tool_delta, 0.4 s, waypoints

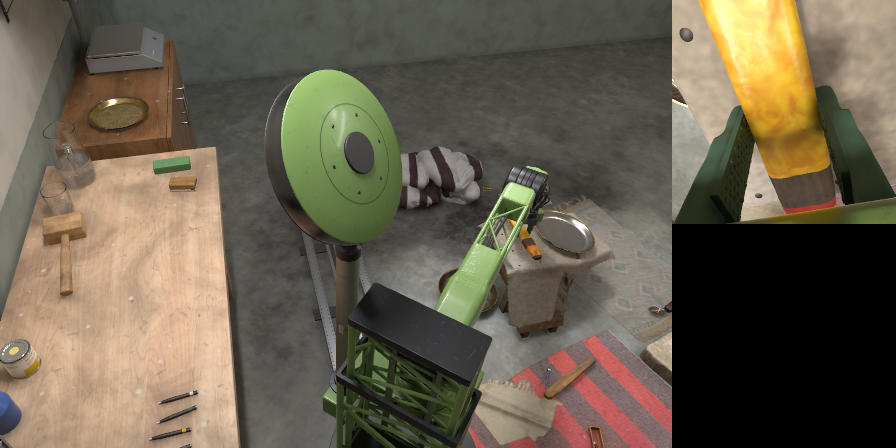R 817 1650 1655, 0 100 -1, 98 0 20, 44. Base. Camera 2013, 0 69 72, 100 0 0

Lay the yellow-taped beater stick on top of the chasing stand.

R500500529500500500490 B500500500
